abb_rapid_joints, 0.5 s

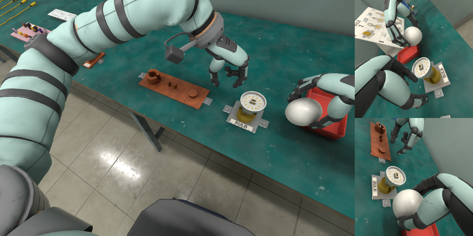R joints 109 84 -79 140 -122 61 -141, 447 -121 118, 0 8 -100, 81 58 5, 50, tips 13 10 105, 17 73 107, 3 71 105. L joints 85 54 -47 112 119 -83 18, 481 38 115, -3 -2 -100, -17 99 -1, 17, tips 12 -18 104, 12 -60 105, 6 -36 62. Torso joints 126. Base. Camera 215 29 411, 43 26 -87, 34 -93 -11
T_ROB_R: MoveAbsJ [108.6,84.5,-79.3,139.5,-122.3,61.1,-140.9], vmax, fine, tool0;
T_ROB_R: g_MoveTo 49.9;
T_ROB_R: Set_thumb [12.9,9.7,104.8];
T_ROB_R: Set_index [17.0,73.2,107.2];
T_ROB_R: Set_middle [3.4,71.3,105.1];
T_ROB_L: MoveAbsJ [85.0,54.4,-47.2,112.3,118.7,-83.0,18.4], vmax, fine, tool0;
T_ROB_L: g_MoveTo 17.2;
T_ROB_L: Set_thumb [12.5,-18.5,104.1];
T_ROB_L: Set_index [12.5,-60.2,105.4];
T_ROB_L: Set_middle [5.7,-36.3,62.3];
Set_torso [126.3];
Set_base [0.0,0.0,0.0];

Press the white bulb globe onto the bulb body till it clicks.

T_ROB_R: MoveAbsJ [106.5,66.4,-78.5,133.0,-139.2,65.7,-120.0], vmax, fine, tool0;
T_ROB_R: g_MoveTo 35.5;
T_ROB_R: Set_thumb [12.0,24.0,102.9];
T_ROB_R: Set_index [16.6,71.5,107.4];
T_ROB_R: Set_middle [3.6,59.1,102.5];
T_ROB_L: MoveAbsJ [80.0,69.4,-43.5,122.6,111.6,-79.9,33.7], vmax, fine, tool0;
T_ROB_L: g_MoveTo 16.6;
T_ROB_L: Set_thumb [12.2,-18.9,104.1];
T_ROB_L: Set_index [12.5,-59.7,105.4];
T_ROB_L: Set_middle [5.7,-36.4,62.7];
Set_torso [125.3];
